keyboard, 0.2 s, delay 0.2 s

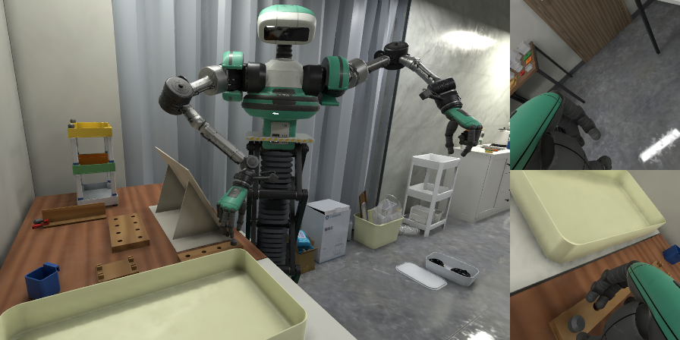R -49 408 807, -1 100 -1, -49 -1 -87, 36, tips 15 21 125, 24 72 125, 7 72 126, -10 40 66, -21 39 60. L 649 135 867, -1 100 0, -42 0 91, 11, tips 15 -28 124, 16 -65 125, 6 -43 74, -10 -41 66, -21 -39 60. Base. Camera 479, 1 25 97, 100 -4 0

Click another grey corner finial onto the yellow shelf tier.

R> f13
